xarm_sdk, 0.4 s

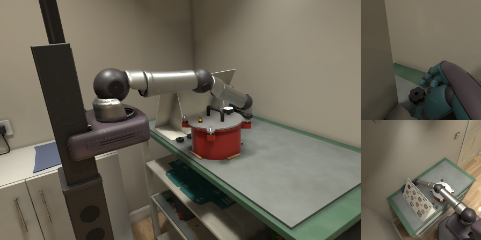R 775 270 25, -19 78 -59, 94 33 12, 28, tips 16 17 125, 15 76 125, 6 44 74, -10 40 66, -21 39 59. Base. Camera -138 -818 471, 45 83 -33, 86 -50 -8
arm.set_servo_cartesian([774.7, 270.4, 25.3, 168.2, -52.6, 118.6])
arm.set_gripper_position(248)
arm.move_thumb(15.8, 17.1, 124.7)
arm.move_index(15.0, 76.4, 125.2)
arm.move_middle(6.5, 43.8, 74.3)
arm.move_ring(-10.1, 40.1, 66.2)
arm.move_little(-21.0, 38.8, 59.4)
base.move(0.0, 0.0, 0.0)

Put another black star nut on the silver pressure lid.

arm.set_servo_cartesian([774.2, 271.5, 24.1, 168.2, -52.6, 118.6])
arm.set_gripper_position(181)
arm.move_thumb(14.9, 22.3, 124.6)
arm.move_index(15.0, 71.4, 125.2)
arm.move_middle(6.4, 43.8, 74.5)
arm.move_ring(-10.2, 40.2, 66.5)
arm.move_little(-21.2, 39.3, 59.1)
